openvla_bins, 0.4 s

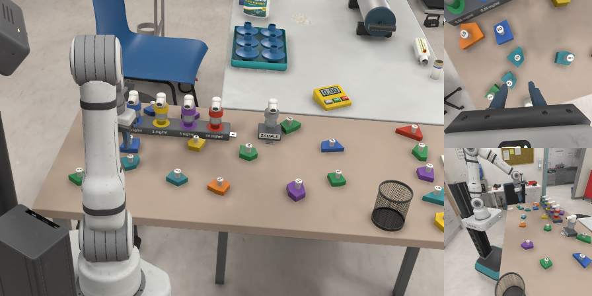R -296 -16 1685, -1 73 69, 94 24 -23, 44. Base. Camera 1109, 5 -81 -58

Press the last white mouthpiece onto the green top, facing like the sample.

123 190 87 110 114 123 102 128 128 128
